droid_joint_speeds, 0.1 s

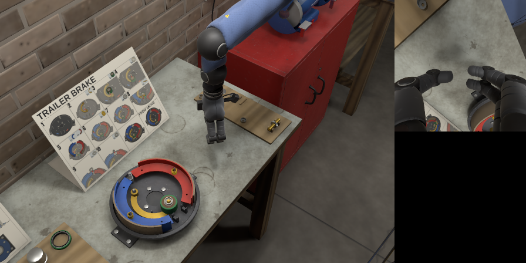R joints 89 41 -110 98 -69 -4 27, 763 -260 89, 1 1 -100, -48 87 0, 26, tips 0 -25 159, 15 23 160, -15 23 160. Torso joints 895. Base. Camera 519 645 1140, 21 -63 -74, -95 -30 -1

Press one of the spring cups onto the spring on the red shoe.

[-0.07, 0.47, 0.02, 0.19, 0.05, -0.12, 0.02, 0.82, 0.000, 0.000, 0.000, 0.000, 0.000, 0.000, 0.000, 0.000, 0.000, 0.008, 0.000, 0.000, 0.00]
